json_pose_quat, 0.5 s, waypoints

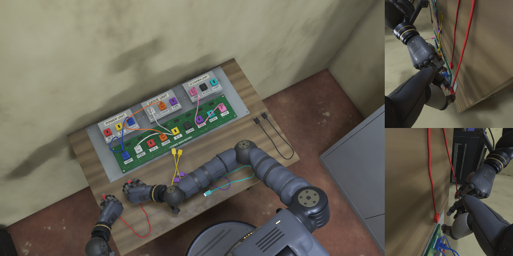R 558 145 40, 82 -8 -56, 10 100 0, 14, tips 15 27 124, 15 67 125, 7 44 75, -10 41 66, -22 39 60. L 568 251 48, 82 -7 -56, 9 100 0, 4, tips 15 -32 124, 16 -58 125, 7 -45 63, -10 -42 56, -22 -42 51. Base. Camera 195 187 1489, 25 -25 -94, -65 -76 3
{"right": {"position": [0.558, 0.145, 0.040], "rotation": [0.466, 0.043, 0.883, -0.023], "gripper": 0.014, "thumb": [0.015, 0.027, 0.124], "index": [0.015, 0.067, 0.125], "middle": [0.007, 0.044, 0.075], "ring": [-0.010, 0.041, 0.066], "little": [-0.022, 0.039, 0.060]}, "left": {"position": [0.568, 0.251, 0.048], "rotation": [0.467, 0.040, 0.883, -0.020], "gripper": 0.004, "thumb": [0.015, -0.032, 0.124], "index": [0.016, -0.058, 0.125], "middle": [0.007, -0.045, 0.063], "ring": [-0.010, -0.042, 0.056], "little": [-0.022, -0.042, 0.051]}, "base": [0.000, 0.000, 0.000]}

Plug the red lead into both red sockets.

{"right": {"position": [0.560, 0.144, 0.012], "rotation": [0.467, 0.086, 0.879, -0.046], "gripper": 0.013, "ring": [-0.010, 0.041, 0.065], "little": [-0.021, 0.039, 0.059]}, "left": {"gripper": 0.000, "thumb": [0.021, -0.067, 0.107], "index": [0.023, -0.025, 0.107], "ring": [-0.011, -0.042, 0.056]}}
